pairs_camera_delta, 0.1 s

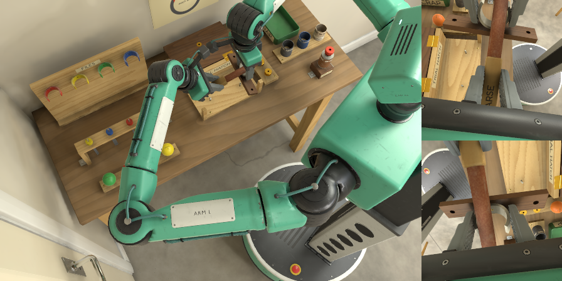R 101 -212 1164, 8 40 91, -42 -82 39, 47. L 18 -167 1154, 63 -1 78, 40 86 -31, 21. Base. Camera 1261, 0 -39 -92

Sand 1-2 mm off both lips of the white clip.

R: position x=+0 y=-4 z=+1 rotation rx=+0.1 ry=-0.2 rz=+0.2 grip=-6 | L: position x=+40 y=-16 z=-6 rotation rx=-0.1 ry=+0.8 rz=+2.3 grip=-21 | base forward=+0 left=+0 turn_left=+0.0
